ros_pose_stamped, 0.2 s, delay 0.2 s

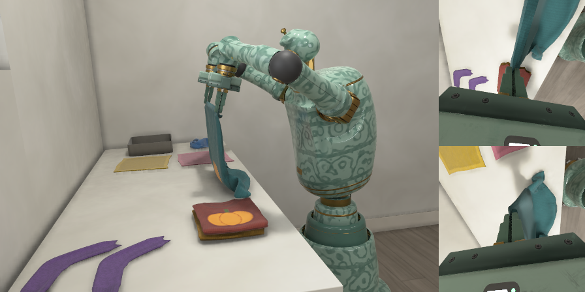R 500 -193 1125, 26 -1 -97, -97 1 -26, 3. L 496 130 1124, 27 1 -96, -96 -1 -27, 3. Base. Camera 669 1435 1282, -12 -97 -22, -99 14 -6
right_pose: {position: {x: 0.5003, y: -0.1926, z: 1.1246}, orientation: {x: -0.698, y: 0.704, z: -0.095, w: 0.090}}
right_gripper: {position: 0.0032}
left_pose: {position: {x: 0.4962, y: 0.1305, z: 1.1239}, orientation: {x: -0.704, y: 0.697, z: -0.094, w: 0.098}}
left_gripper: {position: 0.0031}
base: {forward: 0.0000, left: 0.0000, turn_left: 0.000}

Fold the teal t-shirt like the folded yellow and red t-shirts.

right_pose: {position: {x: 0.5244, y: -0.1926, z: 1.1000}, orientation: {x: -0.700, y: 0.705, z: -0.083, w: 0.078}}
right_gripper: {position: 0.0010}
left_pose: {position: {x: 0.5196, y: 0.1309, z: 1.1001}, orientation: {x: -0.705, y: 0.699, z: -0.081, w: 0.086}}
left_gripper: {position: 0.0014}
base: {forward: -0.0001, left: -0.0001, turn_left: 0.000}
